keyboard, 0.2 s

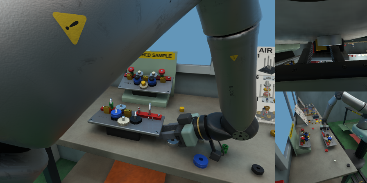R 78 326 418, -76 46 46, -52 0 -85, 38. Base. Camera 345, 0 39 92, 100 1 0

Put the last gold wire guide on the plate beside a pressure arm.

> a3 f2 w2
